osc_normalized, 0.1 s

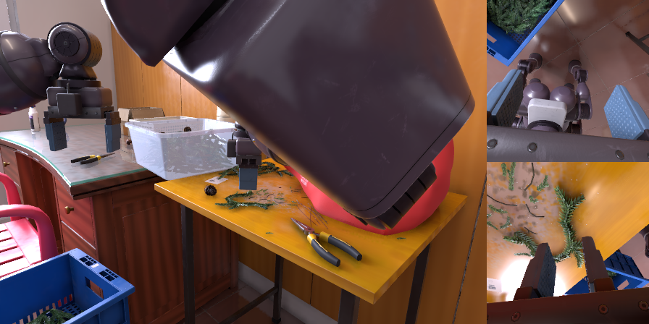R 682 -335 59, -1 1 -100, -100 1 1, 33. L 589 -27 155, -2 0 -100, 0 -100 0, 94. Camera 38 -335 266, 97 2 -24, 2 -100 2

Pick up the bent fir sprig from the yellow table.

[0.006, 0.002, 0.015, -0.005, -0.016, -0.001, 0.30, 0.000, -0.002, 0.017, 0.003, -0.004, 0.000, -1.00]
